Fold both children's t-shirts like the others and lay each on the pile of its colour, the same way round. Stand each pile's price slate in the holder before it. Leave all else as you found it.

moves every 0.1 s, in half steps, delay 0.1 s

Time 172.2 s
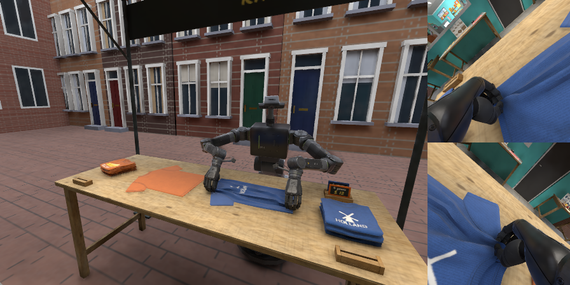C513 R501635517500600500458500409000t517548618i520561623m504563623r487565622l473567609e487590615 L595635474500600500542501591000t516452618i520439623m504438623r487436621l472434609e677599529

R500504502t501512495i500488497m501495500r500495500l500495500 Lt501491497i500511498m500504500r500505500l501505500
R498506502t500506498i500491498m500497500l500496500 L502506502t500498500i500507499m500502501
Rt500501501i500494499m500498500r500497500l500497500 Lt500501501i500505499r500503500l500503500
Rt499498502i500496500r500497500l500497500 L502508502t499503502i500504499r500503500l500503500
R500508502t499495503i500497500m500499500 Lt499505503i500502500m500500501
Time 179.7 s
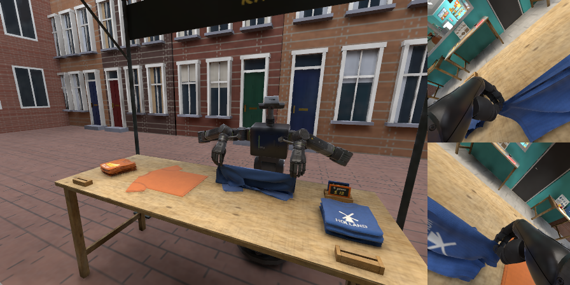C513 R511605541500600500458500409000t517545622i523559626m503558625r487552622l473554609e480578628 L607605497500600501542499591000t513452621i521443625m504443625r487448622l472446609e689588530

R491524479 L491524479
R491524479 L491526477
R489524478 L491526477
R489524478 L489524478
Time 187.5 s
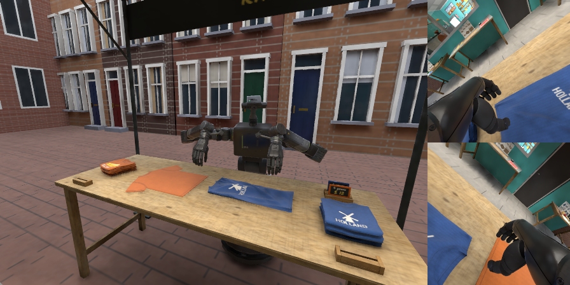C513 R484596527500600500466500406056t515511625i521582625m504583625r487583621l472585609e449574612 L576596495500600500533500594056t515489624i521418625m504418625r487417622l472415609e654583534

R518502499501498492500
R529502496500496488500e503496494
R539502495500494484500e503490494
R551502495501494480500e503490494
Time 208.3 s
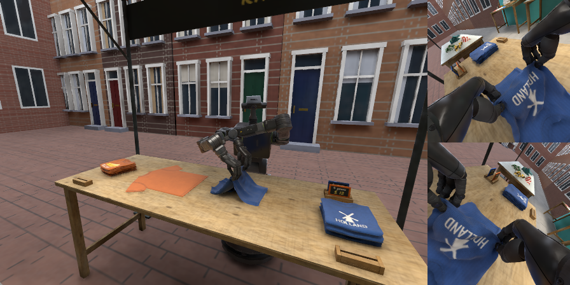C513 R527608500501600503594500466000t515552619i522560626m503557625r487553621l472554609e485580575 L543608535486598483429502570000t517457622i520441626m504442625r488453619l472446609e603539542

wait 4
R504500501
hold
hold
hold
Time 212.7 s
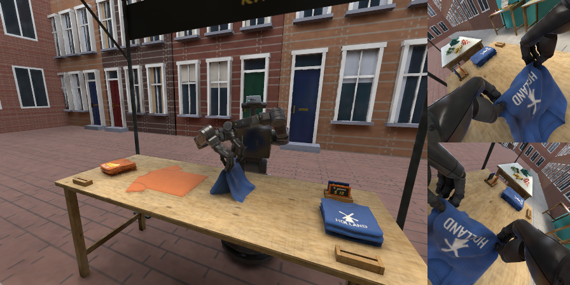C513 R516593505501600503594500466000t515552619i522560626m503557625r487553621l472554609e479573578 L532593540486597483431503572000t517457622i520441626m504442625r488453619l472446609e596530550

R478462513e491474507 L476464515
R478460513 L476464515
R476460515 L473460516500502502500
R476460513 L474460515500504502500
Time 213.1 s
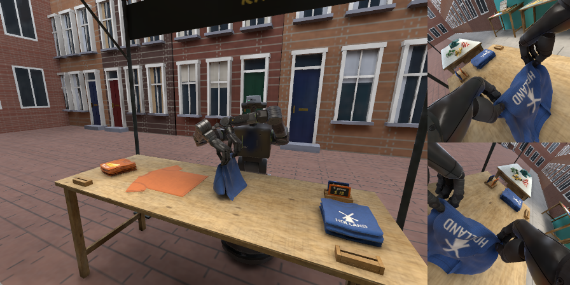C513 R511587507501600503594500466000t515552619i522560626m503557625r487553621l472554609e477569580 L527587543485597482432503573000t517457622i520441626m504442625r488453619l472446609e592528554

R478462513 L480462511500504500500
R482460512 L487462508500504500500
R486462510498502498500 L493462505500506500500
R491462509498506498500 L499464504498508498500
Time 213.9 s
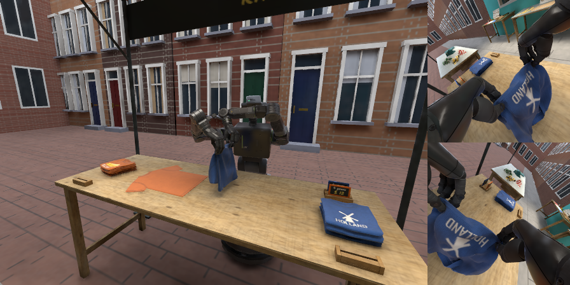C513 R505573510504600501591496459000t515552619i522560626m503557625r487553621l472554609e474563583 L524573544486597482441506580000t517457622i520441626m504442625r488453619l472446609e592523559

R497472506499510496500 L510474499498510498500
R499474506499510496500 L512474498496510497500i499527488e515484506
R503476505498508498500 L513476496498508498500t504465478
R501482504498508498500 L512480498498506498500
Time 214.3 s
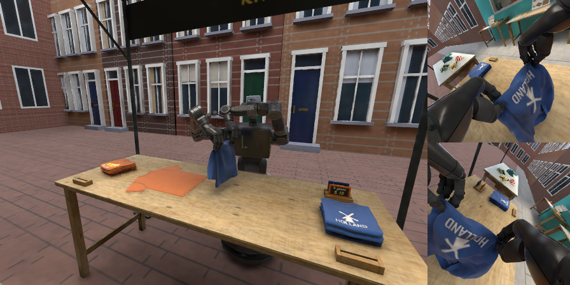C513 R504568511507600499588493453000t515552619i521560626m503557625r487553621l472554609e472562584 L525568543487597482446509584000t518457622i521441626m504442625r488453619l472446609e595520559

R502488502 L508488499498504498500t504464478i498527487m500514494l500501500
R502494502
hold
L504498501t504463477i497528487l500501500
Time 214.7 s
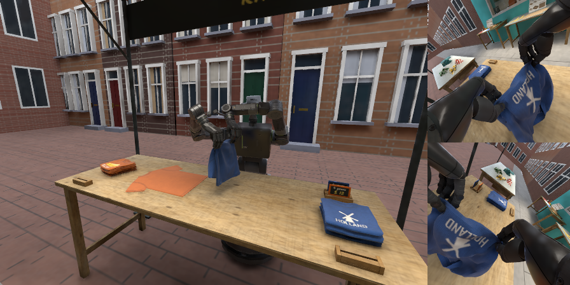C513 R504567511508600499587493451000t515552619i521560626m503557625r487553621l472554609e472561585 L526567543488597481448510585000t518456622i522441626m502443625r488453619l472447609e596520560

hold
hold
Lm503514493
L504496503
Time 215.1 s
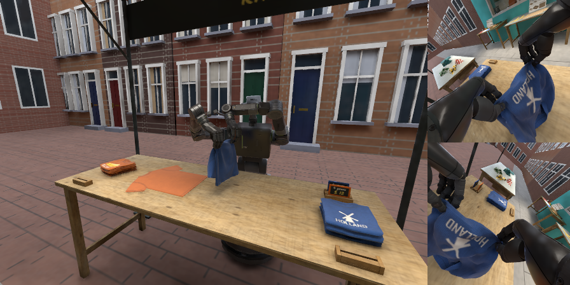C513 R504567511508600499587493451000t515552619i521560626m503557625r487553621l472554609e472561585 L526567543488597481448510585000t518456622i522441627m503443625r488454619l472448609e596520559

R504496501
hold
L504498501
hold
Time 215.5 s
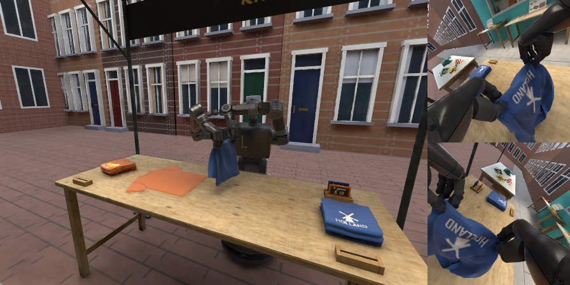C513 R504566511508600499587493451000t515552619i521560626m503557625r487553621l472554609e472561585 L527567543488597481448510585000t518456622i522441627m503443626r488454619l472448609e596520559

hold
L504498503
hold
hold
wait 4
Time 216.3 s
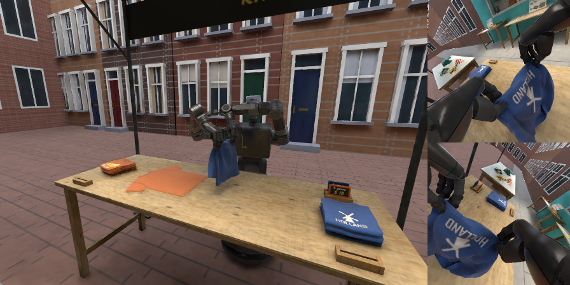C513 R504566511508600499587493451000t515552619i521560626m503557625r487553621l472554609e472561585 L527567543488598481448510585000t518456622i522441627m503443626r488454619l472448609e596520559

hold
R504496503500504500500 L506496499502504500500
R506494503498506498500 L511492495500506498500
R508490501498508498500 L517488492500508498500
R508488501498510498500 L519488493498510498500
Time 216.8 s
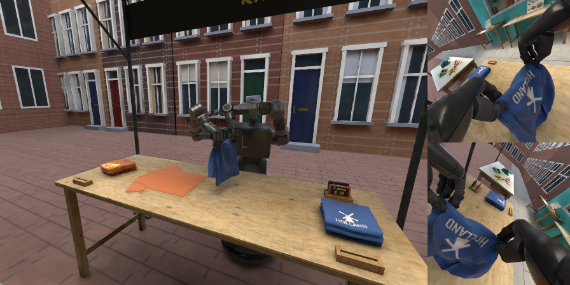C513 R505565511509600498584491447000t515552619i521560626m503557625r487553621l472554609e471562585 L529565542488598482452510587000t518456622i522441627m503443626r488454619l472448609e599519558

R510486503498512498500e491494509 L523486493498510498500e527488498
R512486504496512497500 L525486493496510497500e530482504
R511484506497512495500 L525484491496512497500e535478509
R514484504497512495500 L528486490499514496500e536484503
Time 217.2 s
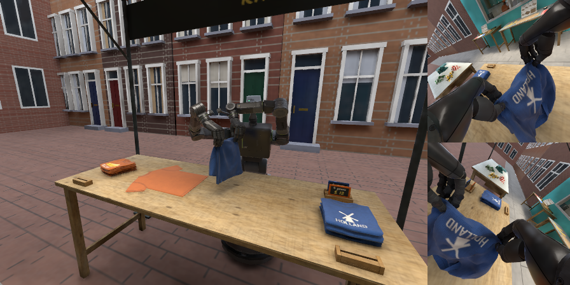C513 R507563511511599495579488440000t515552619i521560626m503557625r487553621l472554609e469561588 L533563540489598481460513591000t519456622i522441627m503443625r488454619l472448609e605516559

R516484502499514496500 L532482488499514496500
R518482504496516497500i498474488 L534482487496514497500
R520484505496516497500 L536484489494514497500
R521482507497516495500 L536484489494514497500
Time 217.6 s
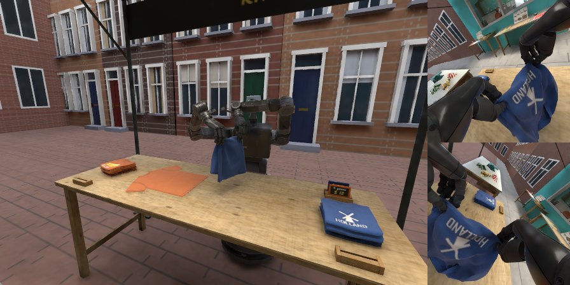C513 R510560512513599492572485432000t516552620i523560626m504557625r487553621l472554609e467561589 L540560537489597480469516594000t519456622i522441627m503443625r488454619l472448609e614514558

R523482505497516495500t505528481m501488494 L538482487497516495500
R525482506495516495500 L540482485497516495500
R527484506494518497500 L543484484496516497500
R529484506494518497500 L545486484494518497500
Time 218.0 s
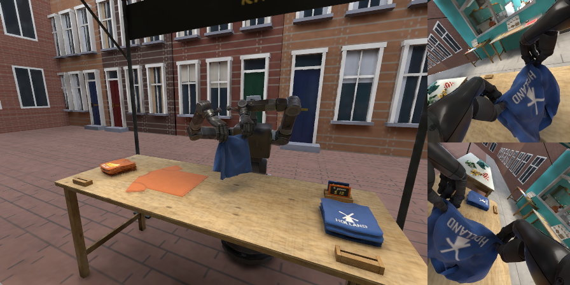C513 R515557512514598487563481425000t516552620i523560626m504557625r487553621l472554609e465561591 L547557534489597478481519596000t519456622i522440627m503444625r488454619l472448609e624514556

R531486506494518497500 L547486484494518497500e561504496
R533486507494516497500 L547486484494516497500
R535488507496518497500 L547488484494516497500
R537488507496518497500e499486506 L547490484494518497500
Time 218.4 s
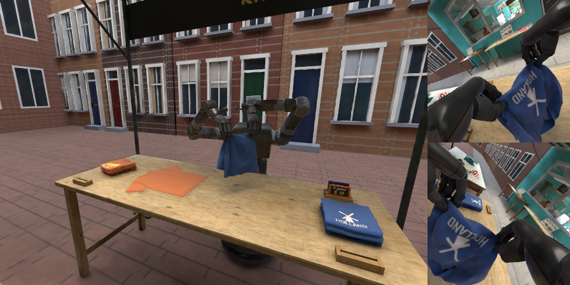C513 R520555513514597482554478419000t516552620i523560626m504557625r487553621l472554609e465560592 L555555531489596476492523597000t519456622i522440627m503444625r488454619l472448609e637516555

R539490508494518497500 L549490483494518497500e564528487
R539490508492516497500 L551490483494516497500
R543494508494516497500 L553492483494516497500
R545492508494516497500 L553492483494516497500
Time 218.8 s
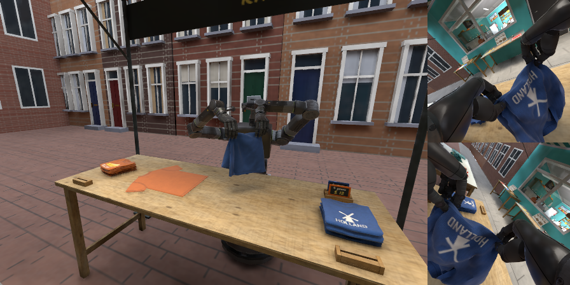C513 R529554514513596476542473413000t516552619i523560626m504557625r487553621l472554609e465557592 L567554526488596473506528596000t520455622i522440627m503444625r488454619l472448609e651521553

R549492509494518497500 L555494483494516497500
R551492509494518499500 L557494484494516499500
R551494509494516499500 L557492484494516499500
R551492509494514499500 L557492486494516499500
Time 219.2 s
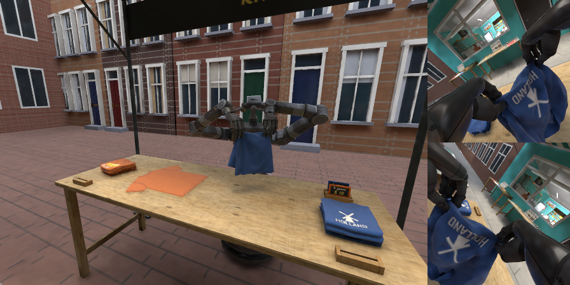C513 R540552515511595471531469410000t516552619i523560626m504557625r487553621l472554609e469554589 L578553522485595471517531593000t520455622i523440627m504444625r488454619l472448609e666529554

R551494509494516499500 L556494488494516499500e568540520
R553494509494516499500 L556494488494514499500
R555492512494514499500 L556494488494514499500
R553496509496514499500 L554494487494514499500i497529486
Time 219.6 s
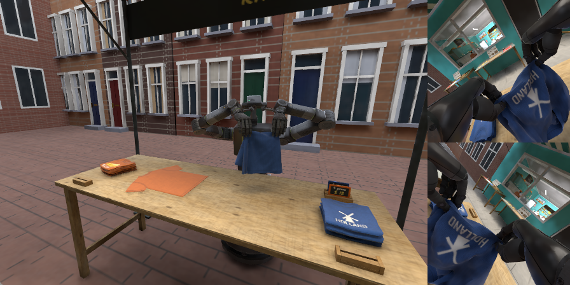C513 R551551517509594466521465409000t516552619i523560626m503557625r487553621l472554609e475550586 L590552519483593469527535590000t520455622i522440627m504444625r488454619l472448609e679538558

R553496509496514499500 L554496487494514499500
R553496509496514501500e540470485 L554496489494512499500
R551496509494512501500 L552496491496512499500i498530486
R551494509494512499500 L550494491496512499500
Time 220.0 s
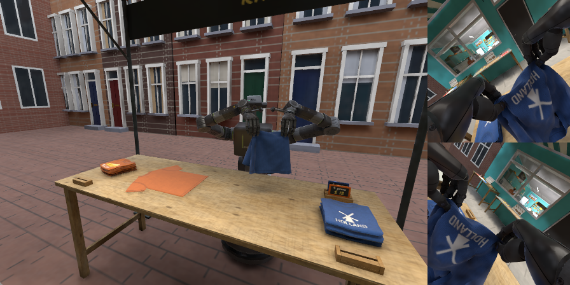C513 R562551518505593462513462408000t516552619i523560626m503557625r487553621l472554609e484544582 L601551516480592467535538586000t520455622i521440627m503444625r488454619l472448609e689548563

R547496509496510499500 L547496493496510499500
R545496508496510499500 L546496492496510499500l500501500
R543496508496510501500 L543496494496510499500
R543496508496510501500 L541496494496508499500
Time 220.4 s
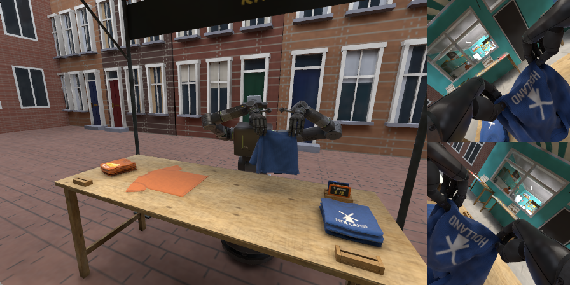C513 R570551519502592460507460409000t516552619i523560626m503557625r487553621l472554609e493540579 L609551514478592466540540582000t520455622i522440627m503444625r488454619l472449609e696556569

R539498508498508500500 L537498495496508499500
R535498507498506500500 L533498495496506501500
R529496506498506500500 L529496496498506502500
R525496506498506500500 L525496497498506500500
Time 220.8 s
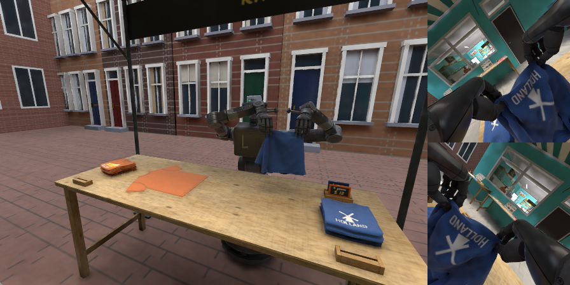C513 R579551519500591459502459409000t516552619i523560626m503557625r487553621l472554609e501538577 L618551513476591465544542579000t520455622i522440627m503445625r488454619l472449609e700562573

R515498506 L514496500
L504498503
R497498504498500500500
hold
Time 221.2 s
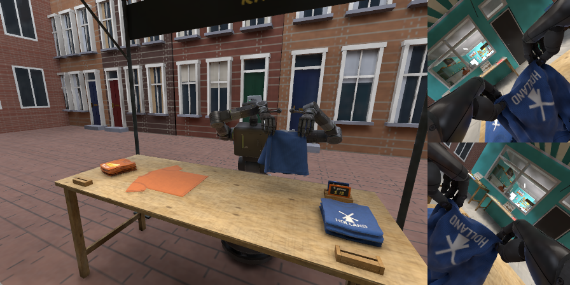C513 R580551520500591458501458409000t516552619i523560626m503557625r487553621l472554609e504537577 L619551512476590465546542578000t520455622i522440627m503445625r488454619l472449609e700563574

hold
hold
hold
R495498503 L495496503
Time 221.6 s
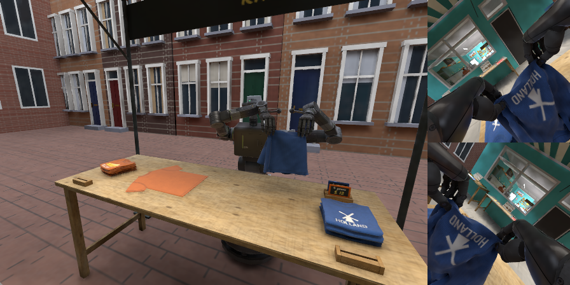C513 R580551520500591458501458409000t516552619i523560626m503557625r487553621l472554609e504538577 L619551512476591465545542578000t520455622i522440627m503445625r488454619l472449609e700563574

hold
hold
hold
hold
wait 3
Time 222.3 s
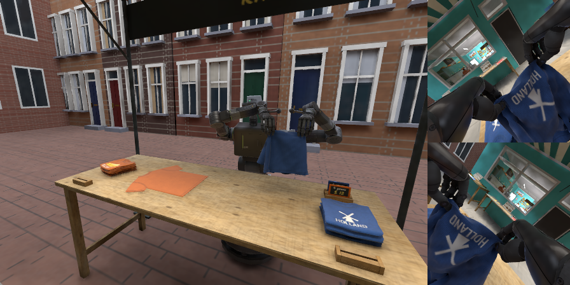C513 R579551520500591458501458409000t516552619i523560626m503557625r487553621l472554609e503538577 L618551512476591465545542578000t520455622i522440627m503445625r488454619l472449609e700563574

hold
B500501499
B500505498
B500513496
L502498502 B500521493
B500528491
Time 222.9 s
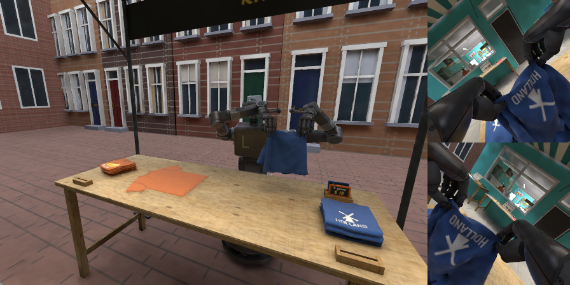C513 R581551519500591458500458409000t516552619i523560626m503557625r487553621l472554609e507538576 L620551511476591465546542578000t520455622i522440627m503445625r488454619l472449609e704563571

B500535488
B500542486
B500546484
B500551483
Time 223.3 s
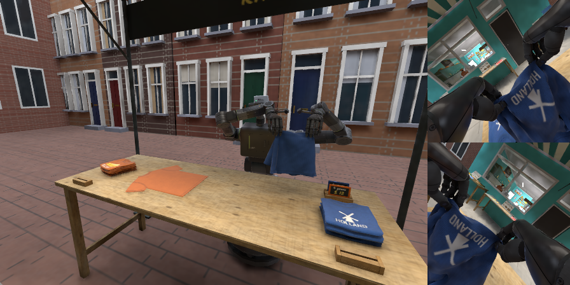C513 R592551513498591458497458409000t516552619i523560626m503557625r487553621l472554609e520538574 L630551505474591466549542576000t520455622i522440627m503445625r488454619l472449609e717563560

B500556481
B500560480
B500560480
B500562479
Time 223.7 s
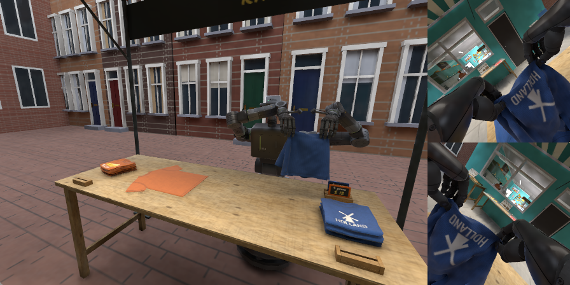C513 R607551505495591458492458410000t516552619i523560626m503557625r487553621l472554609e539538569 L645551494472591468553542573000t520455622i522440627m504445625r488454619l472449609e735563545

R495496503500500500500 B500563479
B500561479
B501560479
B501558480
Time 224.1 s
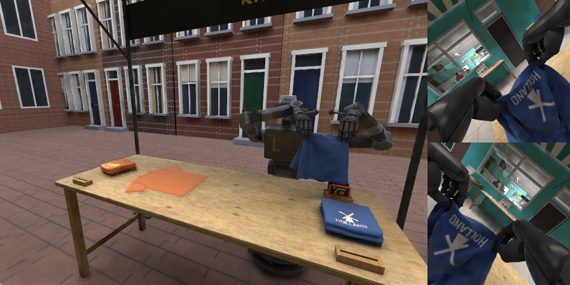C513 R625551493492591459486458410000t516552619i523560626m503557625r487553621l472554609e559538563 L662551480470590470558542570000t520455622i522440627m504445625r488454619l472449609e753563526

B500554482
B500550484
B500544485
B500538487
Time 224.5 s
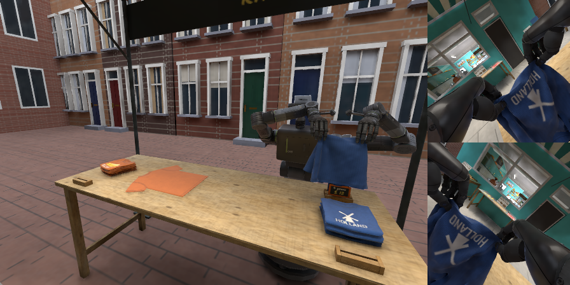C513 R637551485490591459482458411000t516552619i523560626m503557625r487553621l472554609e575538557 L673551470469590471561542567000t520455622i522440627m504445625r488454619l472449609e767563510

B499532489
B500525492
B500517494
B500509497
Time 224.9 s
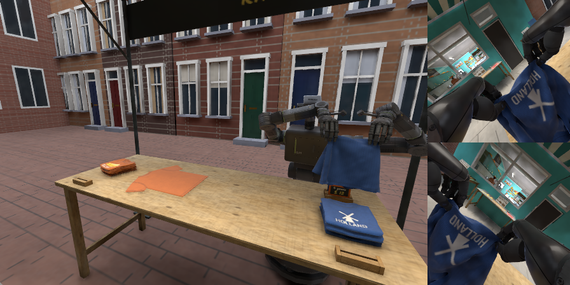C513 R644551479489591459479458412000t516552619i523560626m503557625r487553621l472554609e583538553 L680551462468590472563542565000t520455622i522440627m504445625r488454619l472449609e774562502

R495498505
hold
hold
hold
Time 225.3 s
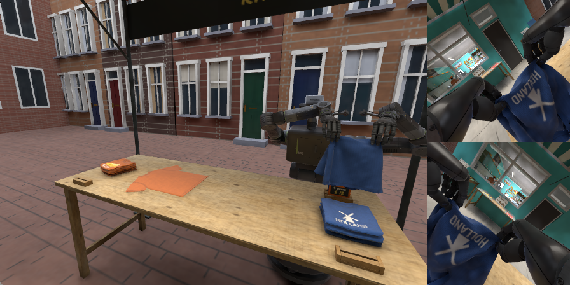C513 R644551479489591459479458412000t516552619i523560626m503557625r487553621l472554609e584538553 L679551463468591472563542565000t520455622i522440627m504445625r488454619l472449609e774562501

hold
hold
hold
L497496506
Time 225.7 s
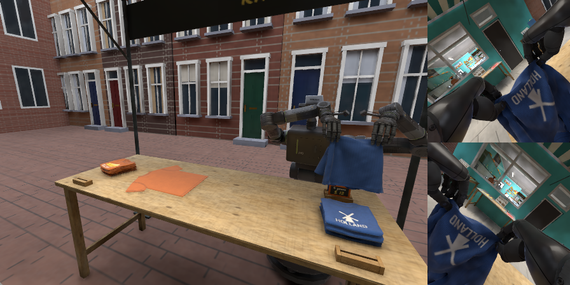C513 R644551479489591459479458412000t516552619i523560626m503557625r487553621l472554609e584538553 L680551462468591472563542565000t520455622i522440627m504445625r488454619l472449609e774563501

hold
hold
hold
hold
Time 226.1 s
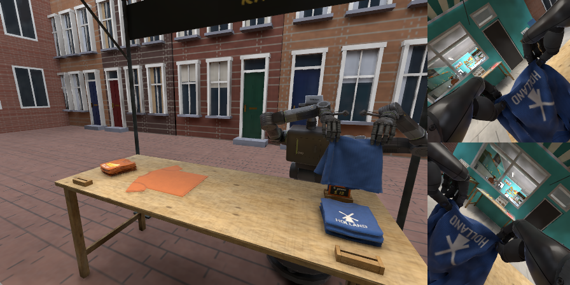C513 R644551479489591459479458412000t516552619i523560626m503557625r487553621l472554609e584538553 L680551462468591472563542565000t520455622i522440627m504445625r488454619l472449609e774563501

hold
hold
hold
hold
